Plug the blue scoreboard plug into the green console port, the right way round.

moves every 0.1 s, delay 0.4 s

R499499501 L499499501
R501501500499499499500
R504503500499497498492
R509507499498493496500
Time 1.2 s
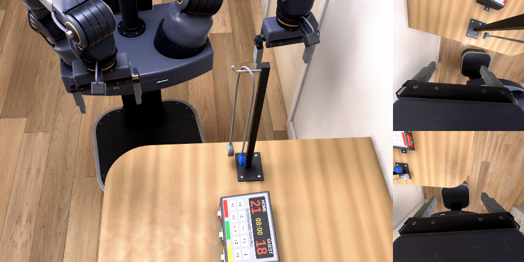C554 R450690409500600500402500479110e397619465 L547690439500600500402500479110e530619515

R514512497496489493485
R518515496495487491500
R519515495495486490494
R520516495495485490500
R521517495495485490493
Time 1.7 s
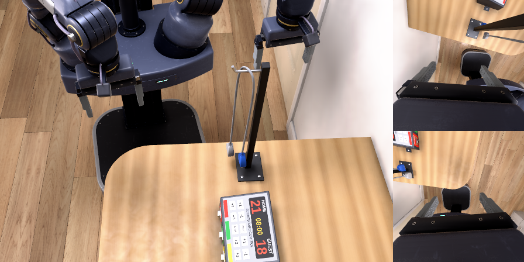C554 R453693408505600498404504471096e397619465 L547690439500600500402500479110e530619515

R521517494494485490500
R521517494494485490493
R521516494495486490500
R520517494495486490494
R520517494495486490500
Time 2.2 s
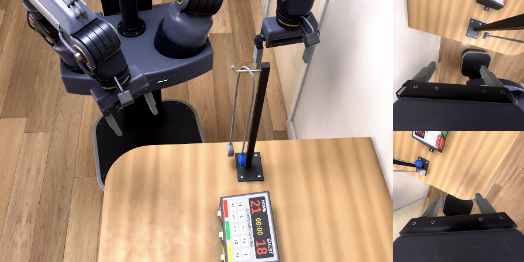C554 R465702405524597493418516445082e396621461 L547690439500600500402500479110e530619515

R520516495495485490493
R521517495494485490500
R520516495494486490493
R520516496495486490500
R520516496495485490494
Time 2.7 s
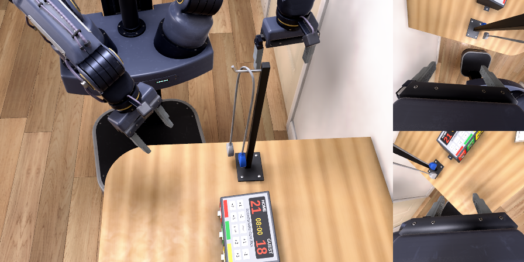C554 R477712401544590493440523423063e397625453 L547689439500600500402500479110e530619515

R520515496495485490500
R520515497495485490494
R519515498495485490500
R519514499494486490496
R519514499494486490500
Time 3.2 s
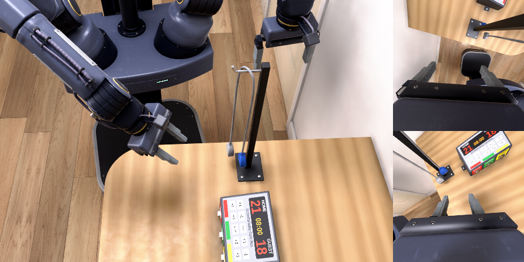C554 R488721398561580499469523408049e395636438 L547690439500600500402500479110e530619515

R518514500495485490500
R518514501495485490500
R517512502495486490500
R517511503495485490500
R516511504495485490500
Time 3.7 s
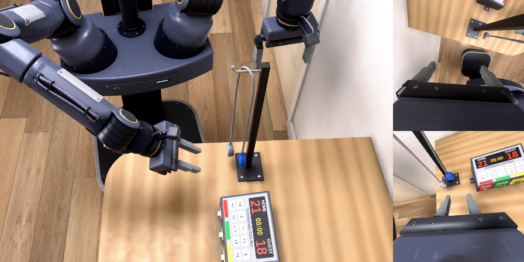C554 R499730397573568511500516401039e394653424 L547689439500600500402500479110e530619515

R516511505495486490500
R515510506495486490500
R514508507495486491500
R512507507495488492500
R509504507497491494500
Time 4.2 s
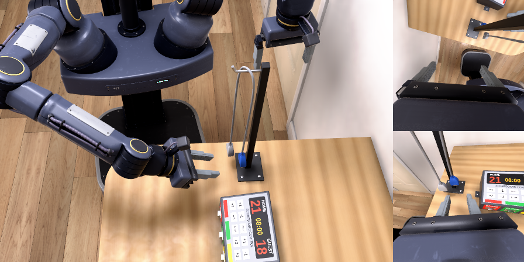C554 R509737398579555527530504405039e395675414 L547690439500600500402500479110e530619515

R505502505498495497500
R503501503
hold
hold
hold
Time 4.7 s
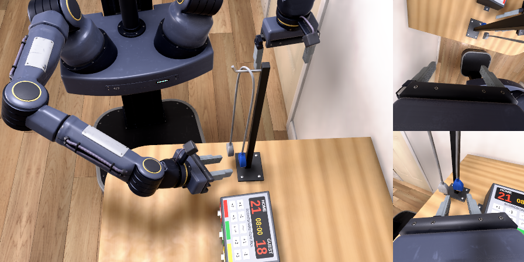C554 R516741401579546540550491414039e402691411 L547690439500600500402500479110e530619515

hold
hold
R499498502
hold
R499499501
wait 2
R501501501
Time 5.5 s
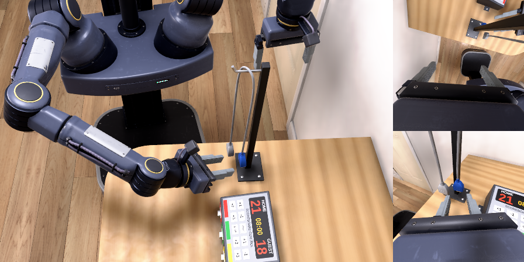C554 R516741401579546541550490414039e403691411 L547690439500600500402500479110e530619515

R503503502
R507506503
R510507504499500500500
R511506505
R509504505
R508502506
R507500505
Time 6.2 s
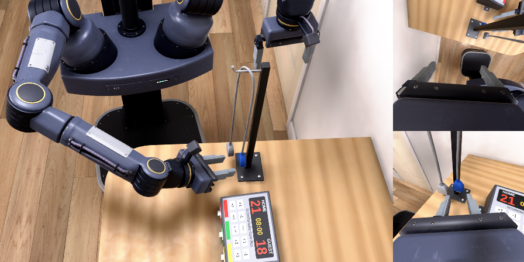C554 R518742402579546541550490414039e404692411 L547690439500600500402500479110e530619515

R507499505
R507498505
R507498505
R506499505500500500461
R504499504
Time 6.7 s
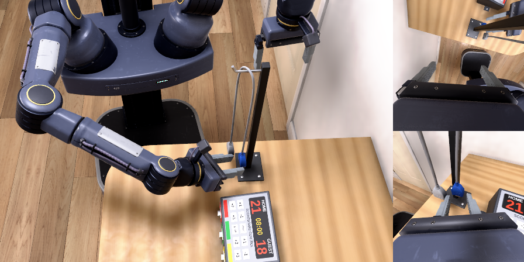C554 R523745404579547540550490414039e409694411 L547690439500600500402500479110e530619515

R502499503
hold
hold
hold
hold
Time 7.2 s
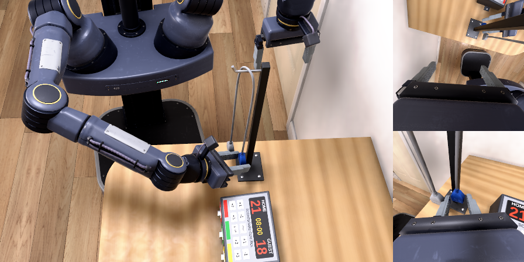C554 R527745406579547540550490414039e412694411 L547690439500600500402500479110e530619515

hold
hold
hold
hold
R496498499 L499499505
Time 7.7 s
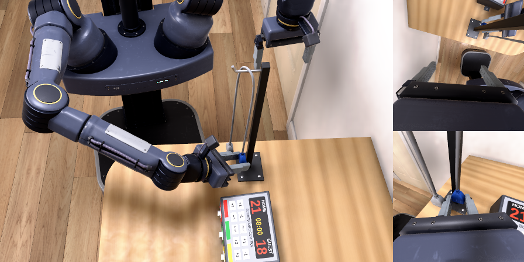C554 R528745407579547540550490414031e412694411 L547690439500600500402500479110e530619515

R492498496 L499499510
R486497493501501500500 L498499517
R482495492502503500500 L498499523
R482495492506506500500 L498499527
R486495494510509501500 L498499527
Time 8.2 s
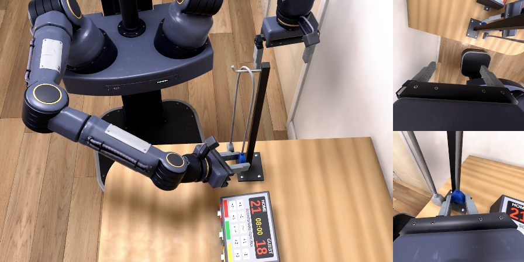C554 R527744406579547540550490414031e412694411 L547690440500600500402500479110e530619516

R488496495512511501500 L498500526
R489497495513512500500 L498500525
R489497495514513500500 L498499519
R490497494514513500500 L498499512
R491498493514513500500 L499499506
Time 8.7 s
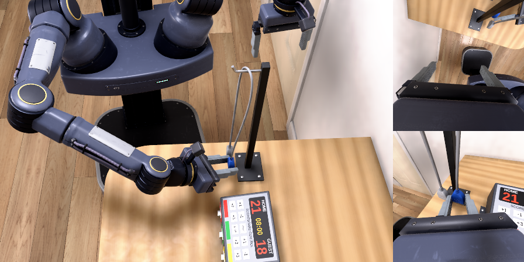C554 R519743402582544537542498409031e403693411 L547689452500600500402500479110e527619527

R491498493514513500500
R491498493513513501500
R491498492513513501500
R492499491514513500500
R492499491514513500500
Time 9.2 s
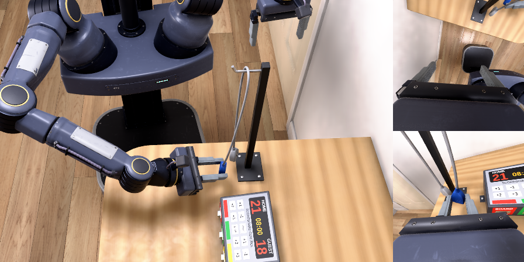C554 R514742399589536527519523405031e393694411 L546690460500600500402500479110e524619535

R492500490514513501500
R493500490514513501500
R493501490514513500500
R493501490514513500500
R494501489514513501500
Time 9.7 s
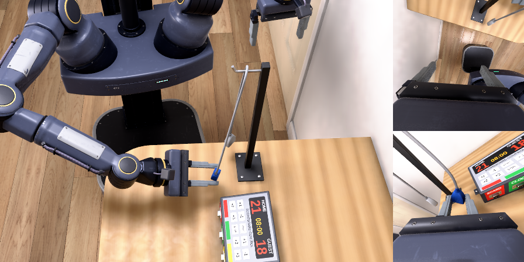C554 R510741394594532512496548412031e386694412 L546690460500600500402500479110e524619534

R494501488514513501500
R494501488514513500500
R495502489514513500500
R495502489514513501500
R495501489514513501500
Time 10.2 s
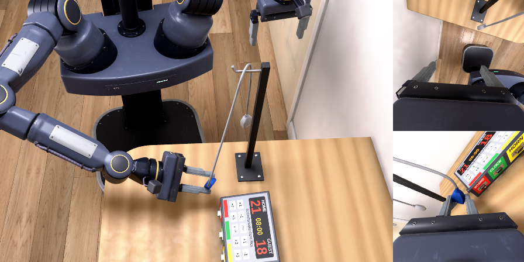C554 R506742388595531497475569432031e382693413 L546690460500600500402500479110e524619534

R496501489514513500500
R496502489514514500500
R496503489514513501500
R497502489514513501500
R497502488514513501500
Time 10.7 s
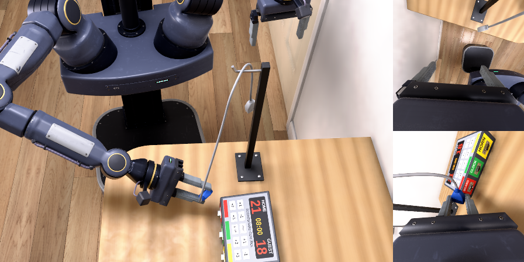C554 R503743381592535483461583460031e381691413 L546690460500600500402500479110e524619534

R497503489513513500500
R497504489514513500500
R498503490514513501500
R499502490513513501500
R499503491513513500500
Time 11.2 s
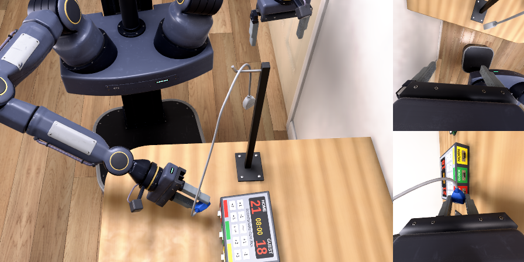C554 R502744374586543471454589495031e384687413 L546690460500600500402500479110e524619534

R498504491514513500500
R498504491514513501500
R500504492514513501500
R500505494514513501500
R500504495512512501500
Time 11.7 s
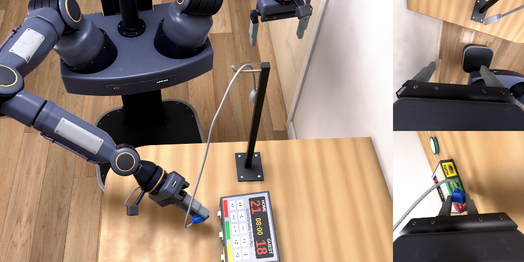C554 R501747368577552463457585530031e390680413 L546690460500600500402500479110e524619534

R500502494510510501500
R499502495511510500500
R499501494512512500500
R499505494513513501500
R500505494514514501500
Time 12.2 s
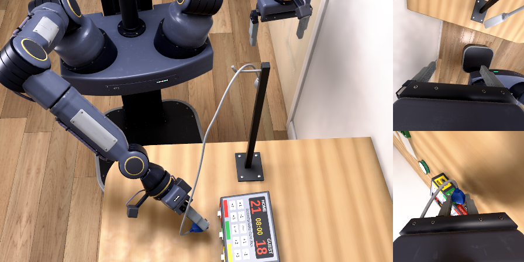C554 R501750364567563460467573560031e409664418 L546690460500600500402500479110e524619534

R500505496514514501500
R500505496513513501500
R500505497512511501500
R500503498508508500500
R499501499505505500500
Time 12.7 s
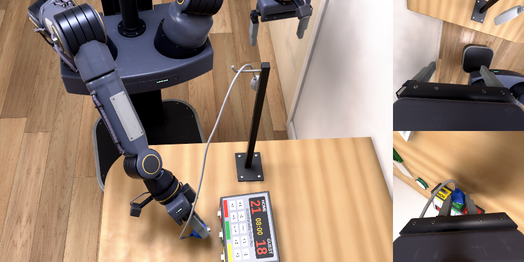C554 R502752361558572463482556581031e439656432 L546690460500600500402500479110e524619534

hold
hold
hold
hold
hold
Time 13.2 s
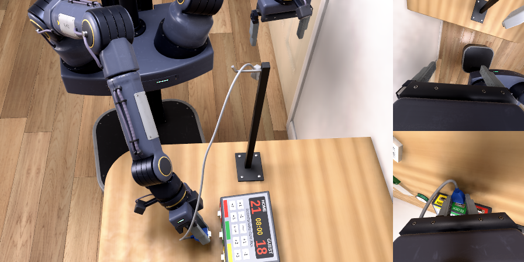C554 R503754359551580467496540592031e450660437 L546690460500600500402500479110e524619534

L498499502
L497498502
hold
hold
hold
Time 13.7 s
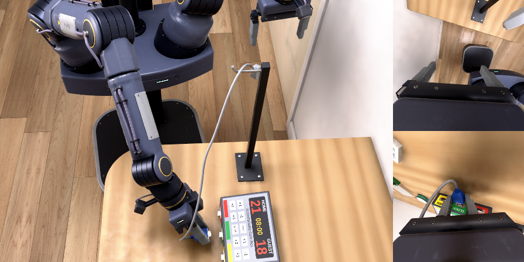C554 R502754359551580467496540592031e450660437 L546690460500600500402500479110e524619534

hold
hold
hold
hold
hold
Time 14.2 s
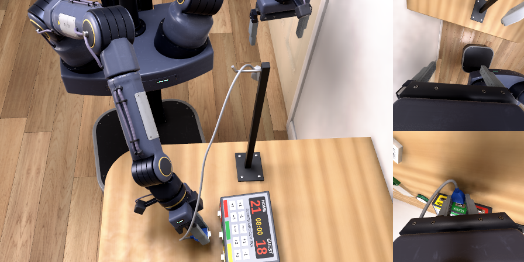C554 R502754359551580467496540592031e450660437 L546689460500600500402500479110e524619535

hold
hold
hold
hold
hold
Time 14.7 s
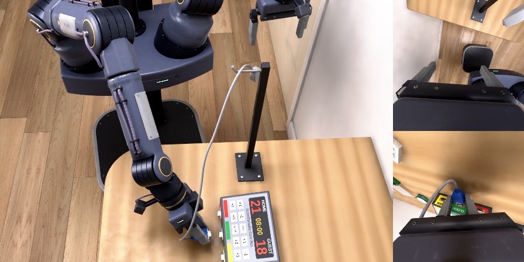C554 R502754359551580467496540592031e450660437 L546689460500600500402500479110e524619535

hold
hold
hold
hold
hold
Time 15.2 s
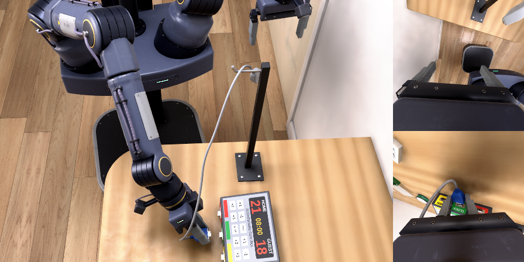C554 R502754359551580467496540592031e450660437 L546689460500600500402500479110e524619535

hold
hold
hold
hold
hold
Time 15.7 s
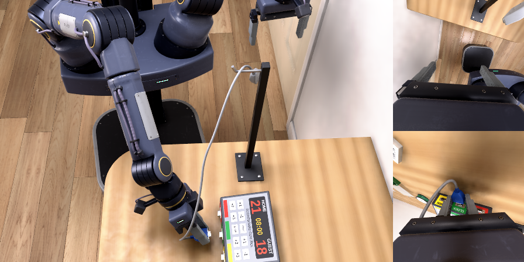C554 R502754359551580467496540592031e450660437 L546689460500600500402500479110e524619535

hold
hold
hold
hold
hold
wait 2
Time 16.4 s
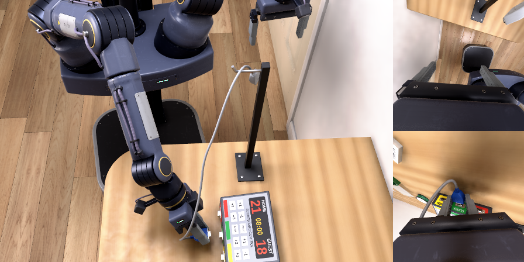C554 R502754359551580467496540592031e450660437 L546689460500600500402500479110e524619535

hold
hold
hold
hold
hold
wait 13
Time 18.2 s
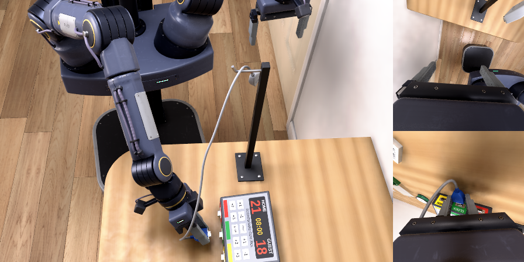C554 R502754359551580467496540592031e450660437 L546689460500600500402500479110e524619535

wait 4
R500500501500501501500
R502500501500502502500
R504501501500503503500
R505501501501503505500
R506501501501503505500
R506501501500503504500
R504500501500502503500
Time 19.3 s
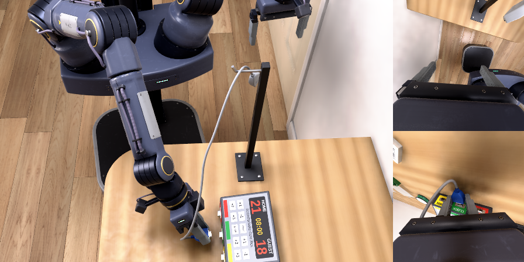C554 R503754359549581467497540592031e452661438 L546689460500600500402500479110e524619535

R503499501
R502499501
R502499501
R503499501
R504499501
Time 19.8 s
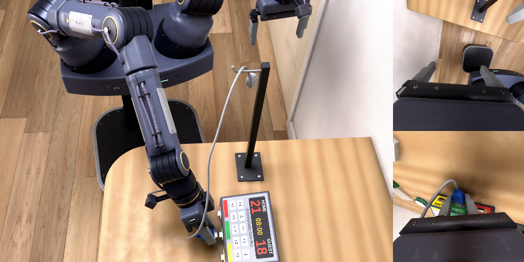C554 R506755359540585465499538592031e459665443 L546689460500600500402500479110e524619535

R505499501
R506499501
R509499501
R511499501
R512499501 L500500500
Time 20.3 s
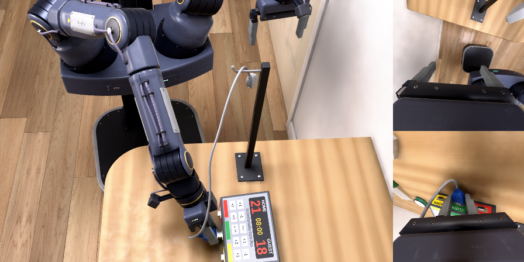C554 R508755359540585465499538592031e460666444 L546689460500600500402500479110e524619535

R513499501
R513499501
R512499501
hold
hold
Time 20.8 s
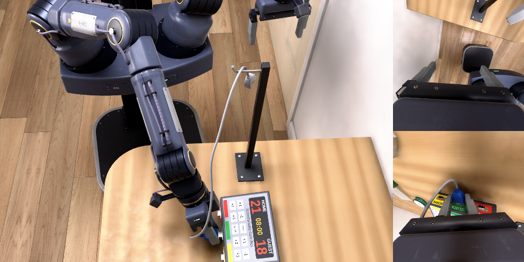C554 R509755359539586466499538593031e462668444 L546689460500600500402500479110e524619535

R510499501
R508499501
R504499501
R501499501
R499499501
R497499501 L499499502
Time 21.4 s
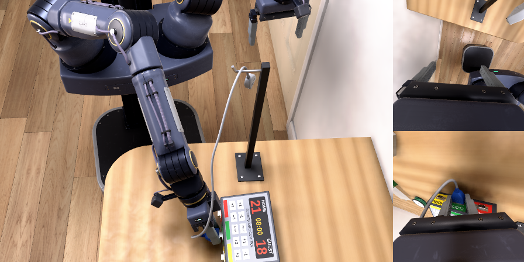C554 R509755359538586466498538593031e462668444 L546689460500600500402500479110e524619534

hold
R496499501 L498499501
hold
hold
R497499500
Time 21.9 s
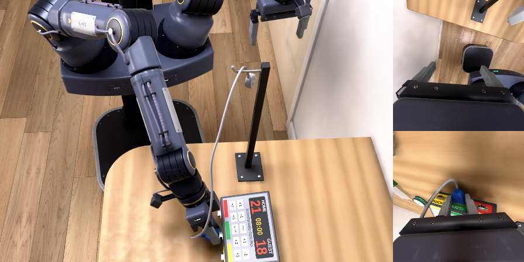C554 R509755359540585465499538592031e461667444 L546689460500600500402500479110e524619535

R498499501500500501510
R499499501500500501507 L499499501
R499499501500500500500
hold
hold
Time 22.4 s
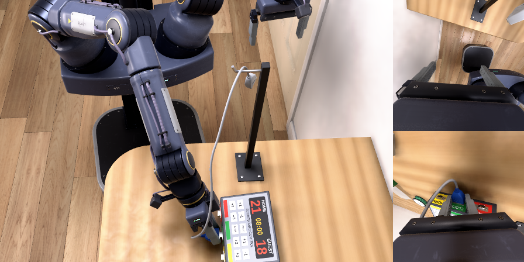C554 R509755359541585465499538592031e460666443 L546689460500600500402500479110e524619535

R499499500
hold
R498498501
R497495503500500500503
R496491504
R494489505500500500506
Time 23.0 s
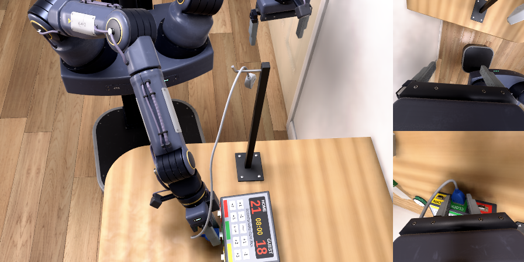C554 R509755359540585465499539592038e461667444 L546689460500600500402500479110e524619535

R493488507
R493488510500500500503
R492490515
R491491520500500500503e498482513
R490492523e497481515
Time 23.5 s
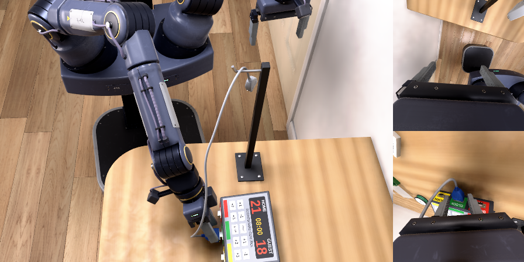C554 R507751361540585465499539592044e460663445 L546689460500600500402500479110e524619535

R488492526500500500505e494478515
R483491528
R479491529500500500504
R477491530
R476492528
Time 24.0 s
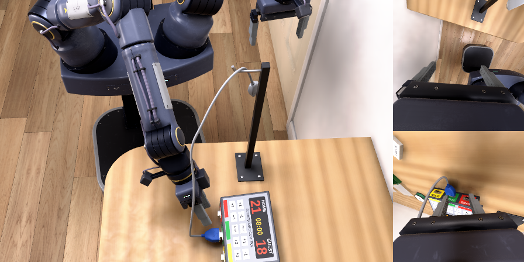C554 R503747371540585465499539592055e458653451 L546689460500600500402500479110e524619535

R481494522
R488496515
hold
R498499502
hold
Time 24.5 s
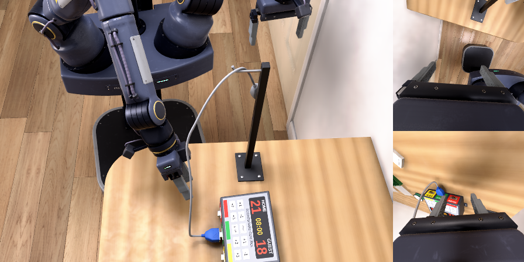C554 R492742386540584465499539592059e448638458 L546689460500600500402500479110e524619535

hold
hold
hold
hold
hold
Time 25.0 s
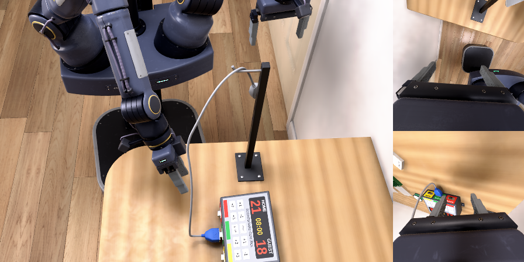C554 R490742389540585465499539592059e445635459 L546689460500600500402500479110e524619535

hold
hold
hold
hold
hold
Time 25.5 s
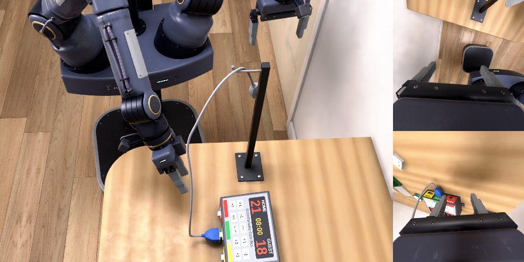C554 R490742389540585465499539592059e445635459 L546689460500600500402500479110e524619535

hold
hold
hold
hold
hold
